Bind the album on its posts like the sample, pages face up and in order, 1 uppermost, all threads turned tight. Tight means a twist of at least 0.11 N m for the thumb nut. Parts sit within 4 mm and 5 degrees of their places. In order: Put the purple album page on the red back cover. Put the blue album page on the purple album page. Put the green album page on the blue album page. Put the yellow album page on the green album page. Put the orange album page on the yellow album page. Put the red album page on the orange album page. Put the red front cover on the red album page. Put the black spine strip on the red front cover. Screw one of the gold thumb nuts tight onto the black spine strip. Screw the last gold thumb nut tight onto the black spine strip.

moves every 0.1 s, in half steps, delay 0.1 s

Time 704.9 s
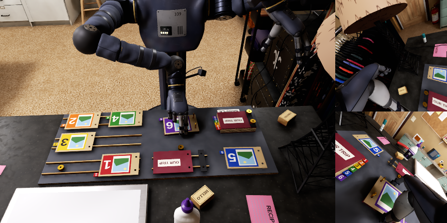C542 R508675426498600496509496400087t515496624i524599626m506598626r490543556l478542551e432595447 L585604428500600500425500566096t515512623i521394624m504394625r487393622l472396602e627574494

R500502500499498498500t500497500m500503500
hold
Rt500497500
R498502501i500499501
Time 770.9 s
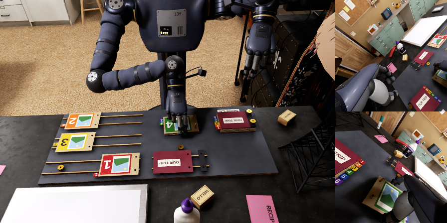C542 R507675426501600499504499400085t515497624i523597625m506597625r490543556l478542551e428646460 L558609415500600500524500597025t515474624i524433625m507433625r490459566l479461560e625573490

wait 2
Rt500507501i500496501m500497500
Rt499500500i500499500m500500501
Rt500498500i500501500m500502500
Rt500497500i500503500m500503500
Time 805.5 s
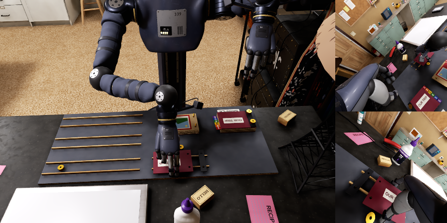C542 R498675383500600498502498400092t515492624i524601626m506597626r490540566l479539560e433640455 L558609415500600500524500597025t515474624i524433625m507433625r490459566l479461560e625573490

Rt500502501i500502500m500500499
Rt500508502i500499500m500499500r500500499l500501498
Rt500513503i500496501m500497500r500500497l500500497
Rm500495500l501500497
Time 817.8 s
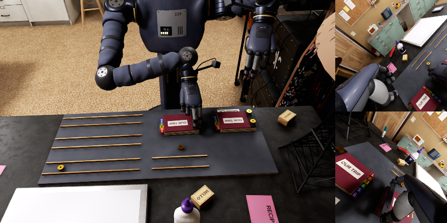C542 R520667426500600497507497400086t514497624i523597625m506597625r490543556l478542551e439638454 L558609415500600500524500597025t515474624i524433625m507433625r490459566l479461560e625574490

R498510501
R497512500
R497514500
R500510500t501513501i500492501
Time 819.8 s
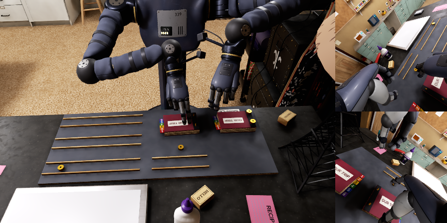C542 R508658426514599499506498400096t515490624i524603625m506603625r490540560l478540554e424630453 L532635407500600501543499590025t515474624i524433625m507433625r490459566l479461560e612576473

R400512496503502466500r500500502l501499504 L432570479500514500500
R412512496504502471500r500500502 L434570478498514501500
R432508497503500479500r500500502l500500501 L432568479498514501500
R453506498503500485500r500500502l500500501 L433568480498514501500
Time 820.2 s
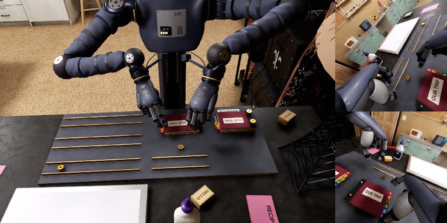C542 R486660425539592502505500400096t515491624i524603625m506603625r490540563l479539559e391635475 L515652401500600501554499584025t515474624i524433625m507433625r490459566l479461560e597585459

R477502498501500492500r500500502 L446570483500512500500
Rr500500502 L464568489500508500500e462534477
R500500500 L481552493498504501500
L493536498498502501500
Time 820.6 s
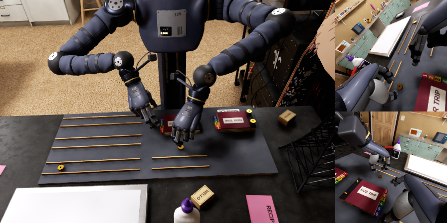C542 R483661425542591502505500400096t515491624i524603625m506603625r490540566l479539559e388635478 L506666398500600501560499580025t515474624i524433625m507433625r490459566l479461560e588592453

L498518501
L500506500
L500500500
hold
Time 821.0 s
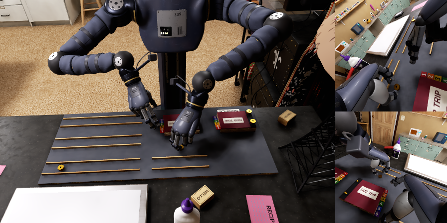C542 R483661425542591502505500400096t515491624i524603625m506603625r490540566l479539559e388635479 L506669398500600500560500580025t515474624i524433625m507433625r490459566l479461560e588594453

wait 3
Rt500511501i500493500m500492500 L500514500
Rt500514501i500489500m500488500 L500526500
Rt500513501i500489500m500488500 L500530500
Rt500510500i500490500m500488500 L500526500
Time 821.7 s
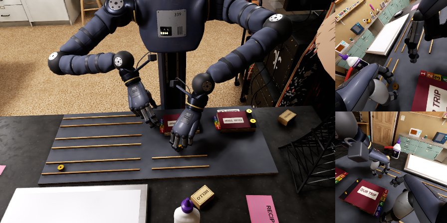C542 R483661425542591502505500400077t515502625i524594626m506594625r490540566l479539559e388635478 L506672398500600500560500580025t515474624i524433625m507433625r490459566l479461560e588597452

Rt500510500i500489500m500488500 L500514500
Rt500510500i500489500m500489500 L501506502
Rt500503500i500496500m500495500
Rt500502500i500495500m500497500
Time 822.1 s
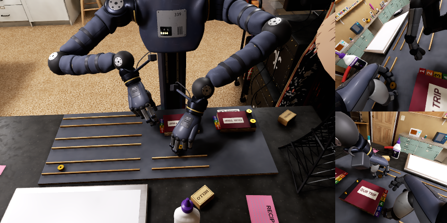C542 R483661425542591502505500400055t515512625i524582626m506581625r490540566l479539559e388635478 L506675398500600500560500580025t515473624i524433625m507433625r490459566l479461560e587598452

Rt500502500 L500502500m499499500
hold
Rt500504499i500497499m500497499 Lt500496500i500504500m500504500
Rt500501500i500500499m500499500 Li500505500m500505500
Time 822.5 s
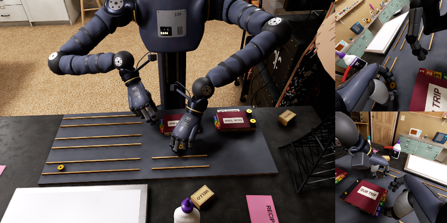C542 R483661425542591502505500400048t515515625i524578626m506578625r490540566l479539559e388635478 L506675398500600500560500580026t515473624i524433625m506433625r490459566l479461560e587598452

Ri500501500 Lt500495500i500506500m500505500
Rt500499500m500501500 Lt500496500i500506500m500504500
Lt500500499i500503499m500501500
Lt501485495i498510497m500508497r500500498l500499498
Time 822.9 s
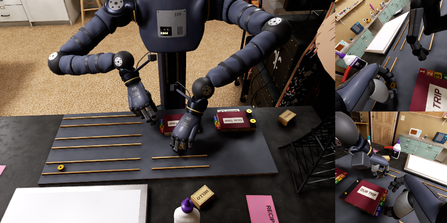C542 R483661425542591502505500400047t515516625i524578625m506577625r490540566l479539559e388635478 L506675398500600500560500580017t515469624i524436626m506438625r490459566l479461560e587598452

Lt503473489i497515494m499514493r500500497l500500497
Lt504467485i497518493m499517492l501500497
Li497519492m499516491r500500497l501500497
Li497518493m500515493r500500497
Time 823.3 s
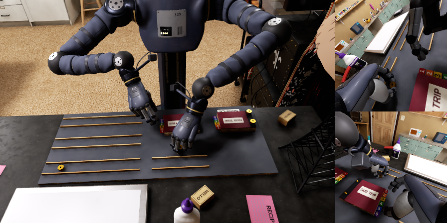C542 R483661425542591502505500400047t515516624i524578625m506578625r490540566l479539559e388635478 L506675398500600500560500580009t516464623i524439625m506441624r490460563l479461557e587598452

L501498502t503474488i497517493m500513493l500500498
L501486502t502477490i498514495m500511495r500500497l500500498
L500468500t502481493i498512496m499509496l500500498e498476501
L499452498t501484495i498510497m499507497r500500497l500499498
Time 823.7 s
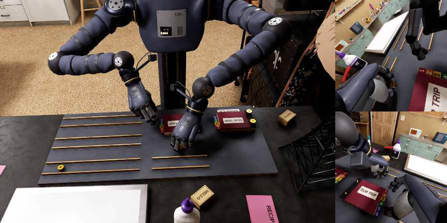C542 R483661425542591502505500400047t515516624i524578625m506578625r490540566l479539559e388635478 L506673398500600500560500580009t515464623i525439625m506441624r491460560l479461554e588596452

L500446503t501487495i498509497m500506497l500499498
L510446515t501489496i498508497m500505498r499499498
R503500500 L522450529t501490497i498507498l500499499
R516502500 L536464548i498508498m500505498l500499499e547470528
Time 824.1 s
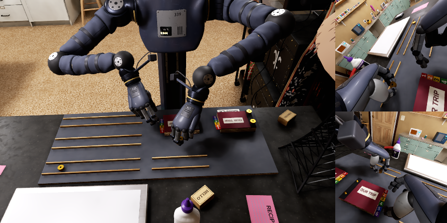C542 R483661425542591502505500400047t515516624i524578625m506578625r490540566l479539559e388635478 L506663400500600500560500580010t515465623i524439625m506441624r490460558l479460552e590591454

R530506501 L547482568t502485495i498509497m500507497r500499499e559476536
R545508504 L551494572l500499499
R554512504 L547500565t502486495m500506498r500498499
R544520502 L532506547i498508497m500505498
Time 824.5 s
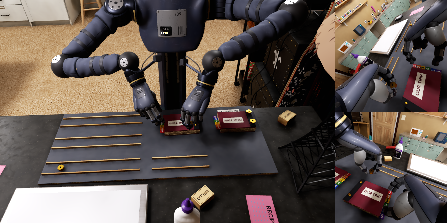C542 R489662425542591502505500400047t515516624i524578625m506578625r490540566l479539559e393638475 L516658413500600500560500580010t515466624i524440625m506441624r490458557l478459551e602586461

R527526501 L518510527t502487496
R510526499 L506510510
R500524500e498504504 L501504504
R498522501
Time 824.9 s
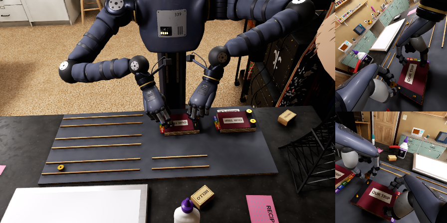C542 R496667425542591502505500400047t515516624i524578625m506578625r490540566l479539559e398642473 L521660420500600500560500580010t515466624i524439625m506441625r490457556l478458551e608588465

R500520500
hold
R500518503m500502502
Rm499503503
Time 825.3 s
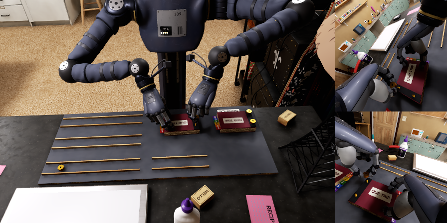C542 R496669425542591500505498400046t515516624i524578625m507576623r490540566l479539559e398642473 L521660420500600500560500580010t515466624i524439625m506441625r490457556l478458551e608588465

hold
Rm499504504
hold
Rm498505504
Rm498506504
L500502497
Rm498506503 L499502496
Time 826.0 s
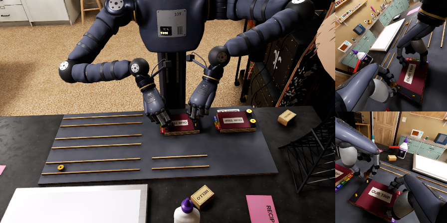C542 R496668425542591500505497400046t515516624i524578625m507576625r490540566l479539559e398642473 L521660420500600500560500580010t515466624i524439625m506441625r490457556l478458551e608588465

Rm498507503
R498520501
Rm498507503
hold
L500506497
L503514497
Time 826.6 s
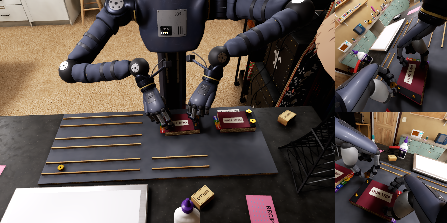C542 R496668425542591499505497400047t515516624i524578625m506578625r490540566l479539559e398642473 L521660420500600500560500580010t515466624i524439625m506441625r490457556l478458551e608588465

Rm498506503 L503522497
L500522497
L500518497
L500512497
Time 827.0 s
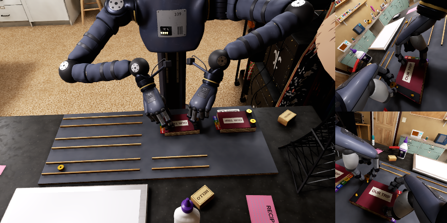C542 R496668425542591499505497400047t515516624i524578625m506578625r490540566l479539559e398642473 L521663420500600500560500580010t515466624i524439625m506441625r490457556l478458551e608590465

L500510497
L500508497
L500508497
Rm498504502
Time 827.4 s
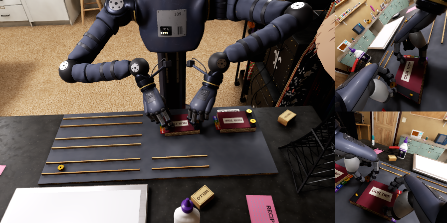C542 R496668425542591499505497400048t515516624i524578625m507579626r490540566l479539559e398642473 L521666420500600500560500580010t515466624i524439625m506441625r490457556l478458551e608592464

L499504498
hold
Rm498503502
hold
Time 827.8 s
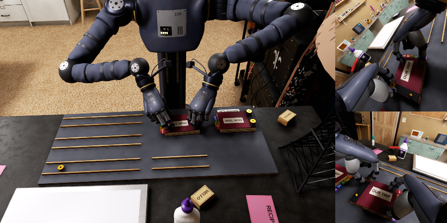C542 R496668425542591499505497400048t515516624i524578625m507579625r490540566l479539559e398642473 L521666420500600500560500580010t515466624i524439625m506441625r490457556l478458551e608592464

Rm497502502
L500504497
L500508497e500494500
Rm498501502 L500510497500506500500t501486495m501504498
L499506498500514500500
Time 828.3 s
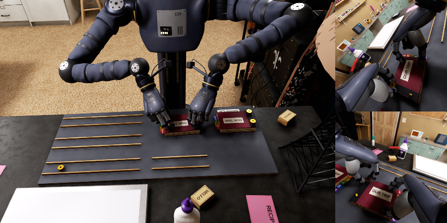C542 R496668425543591499505497400048t515516624i524578625m506579625r490540566l479539559e398643473 L521667420500600500560500580010t515466624i524439625m506441625r490457556l478458551e608591464

L500502500502526499500e500484503
Rm498501502 L500504500502540499500t502485495i499509497m500506498e493472501
L500504500500548500500t502484494m499507497
Rm498501502 L502502499500550500500i498510497m499508497
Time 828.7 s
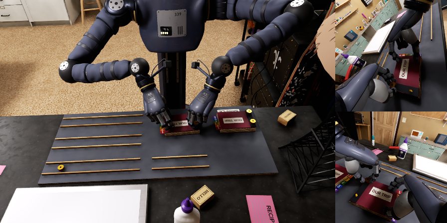C542 R496668425543591499505497400048t515516624i524578625m506579625r490540566l479539559e398642473 L521667420501600500577500563010t514465623i524440625m506440625r490457556l478458551e607587465

L500502497500552500500t503484494m500508497
L500502497500556500500
Rm498500502 L500502497502558499500e502546493
L500502500501560502500t502485495m500506498
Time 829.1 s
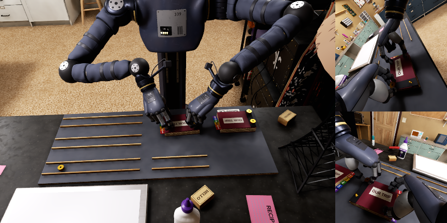C542 R496668425543591499505497400048t515516624i524578625m506579625r490540566l479539559e398642473 L521667420500600499594500533010t515465623i524439625m506440625r490457556l478458551e608592464

L499502498500574500500
Rm499501502 L500504497500590500500t502487496i498509497m500505498e457546468
L500504497500600500500t502488496i498508497
L500504497500604500500e423520458
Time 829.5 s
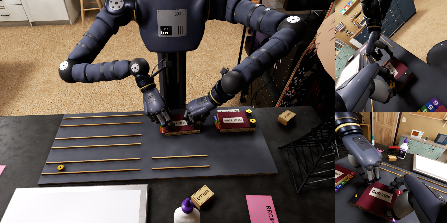C542 R496668425542591499505497400047t515516624i524578625m506577625r490540566l479539559e398642473 L521667420500600500595500469010t515465623i524439625m506440625r490457556l478458551e599604458

L500504497502604499500t501489496m500504498
Rm498502501 L500502497500604497500t502488496
L500502497499604498500t502485495i499509497m500505498e407500471
L502502499499604498500t502483494i498510497m500506498
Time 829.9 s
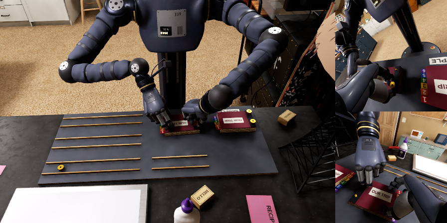C542 R496668425542591499505497400047t515516624i524578625m506577625r490540566l479539559e398642473 L521667419499600500545500411011t515466623i523440625m506440625r490457556l478458551e579606449

Rm498502502 L502502499499604498500t502482493i498510496m500507497e416486482
L500502497500602497500
L502502496500580497500t503483494m500506498
L503502497500552500500
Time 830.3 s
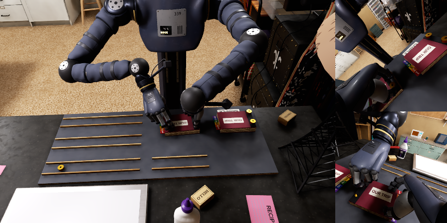C542 R496668425543591499505497400047t515516624i524578625m506578625r490540566l479539559e398642473 L520667419500600500471500404010t515465623i523440625m506441625r490457556l478458551e565604447

Rm498502503 L503502497500528500500t503482493m500507497
hold
hold
Lt503483494i499509497
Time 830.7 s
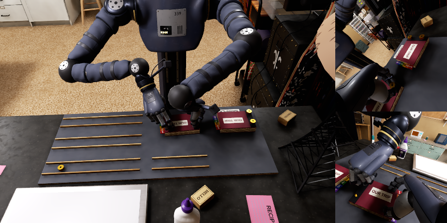C542 R496668425543590499505497400047t515516624i524578625m506578625r490540566l479539559e398642473 L520667419500600500454500411010t514465623i523440625m506441625r490457556l478458551e563604447

Lt503485495i499508498m500505498
L503500497500496500500t501494498i499503499m500502499
L503500497500492500500t500501500i499499500m500499500
L503500497498458501500t500502500i499498500m500498500e521498500
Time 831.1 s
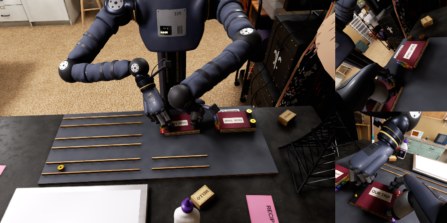C542 R496668425543590499505497400047t515516624i524578625m506577625r490540566l479539559e398642473 L520667420500600500455500411011t514466623i524440625m506440625r490457556l478458551e563604447

L503498497498416501500t500502500i500497500m500497500
L503498497498396501500t501502500i500497500m500497500
L500500497501390502500e581508515
L500500497501390502500i500500499
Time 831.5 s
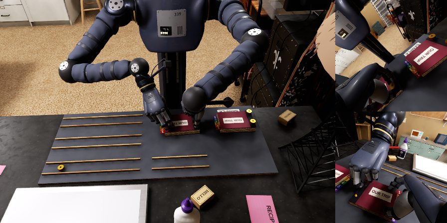C542 R496668425542591499505497400047t515516624i524578625m506577625r490540566l479539559e398642473 L521667419501600499513499401018t514469624i523436625m506436625r490457556l478458551e576606449

Rm498503502 L500500497501390502500i500501500e600496531
L499500498500388503500
L499500498500388503500e600486544
L500498500500390503500
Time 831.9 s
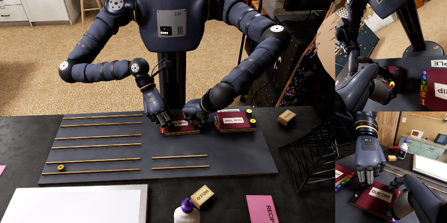C542 R496668425543591499505497400047t515516624i524578625m506577625r490540566l479539559e398642473 L521667419501600499575499434018t515470624i523436625m506436625r490457556l478458551e591605454

Rm498503503 L499498498500390503500e572462544
L499498498500406503500
L499498498500426503500e525442523
L499500498501436502500
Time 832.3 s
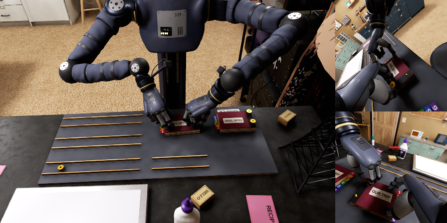C542 R496668425542591499505497400047t515516624i524578625m506578625r490540566l479539559e398642473 L521667420501600500599499512018t515470624i523436625m506436625r490457556l478458551e607594463

Rm498504502 L499500498501440502500e487424506
L499502498500446500500e479432503
L499500498500450500500e490464503
L499502498501452502500e504504502
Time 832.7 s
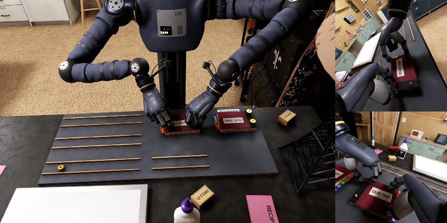C542 R496668425543590499505497400047t515516624i524578625m506578625r490540566l479539559e398642473 L521667420501600500585499552018t515470624i523437625m506436625r490457556l478458551e604582464

L500502497500452500500m500499500r500500501l500500501e513532500
L500502494500458500500t500502500i500499500r500503503l500502504
L500502494498468501500i500498500r500503504l500501503
L499502496500482500500m500499500r500503503
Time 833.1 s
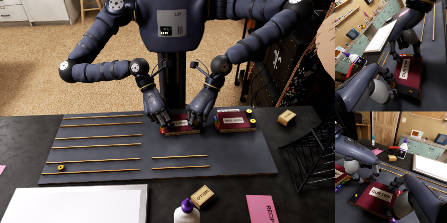C542 R496668425542591499505497400047t515516624i524578625m506578625r490540566l479539559e398642473 L521667420500600500566500575019t515470624i523437625m506435625r490458557l478459552e606586464

Rm499503502 Lr500500505l501502503
L500502497500498500500l501502503
Lt500501500l501501503
Lt500501501r500500502
